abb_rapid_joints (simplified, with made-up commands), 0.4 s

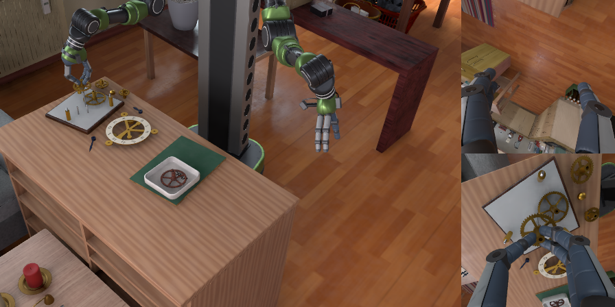R joints 6 5 101 -12 -71 -160, 541 -286 943, -6 3 -100, -90 43 6, 2, tips 0 -10 145, 12 10 146, -12 9 146. L joints 41 35 74 -29 -110 -44, 532 685 1057, 33 34 -88, -94 6 -33, 126, tips 0 75 145, 12 -74 147, -12 -74 147. Torso joints 746. Base. Camera 1761 930 2073, -67 -32 -67, -46 89 4
T_ROB_R: MoveAbsJ [5.8,4.7,100.5,-12.3,-70.8,-159.7], v10, fine, tool0;
T_ROB_R: g_MoveTo 2.5;
T_ROB_R: Set_thumb [0.0,-9.9,144.6];
T_ROB_R: Set_index [11.5,10.2,145.8];
T_ROB_R: Set_middle [-11.5,9.0,146.4];
T_ROB_L: MoveAbsJ [40.9,35.2,73.6,-29.1,-110.2,-43.8], v10, fine, tool0;
T_ROB_L: g_MoveTo 126.1;
T_ROB_L: Set_thumb [0.0,75.2,145.4];
T_ROB_L: Set_index [11.5,-74.1,146.5];
T_ROB_L: Set_middle [-11.5,-74.1,146.5];
Set_torso [746.5];
Set_base [0.0,0.0,0.0];

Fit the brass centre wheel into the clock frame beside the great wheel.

T_ROB_R: MoveAbsJ [6.5,5.3,98.4,-10.7,-70.2,-160.0], v30, fine, tool0;
T_ROB_R: g_MoveTo 0.0;
T_ROB_R: Set_thumb [0.0,-5.9,143.6];
T_ROB_R: Set_index [11.5,6.3,144.1];
T_ROB_R: Set_middle [-11.5,4.2,144.5];
Set_base [0.0,-0.1,0.0];
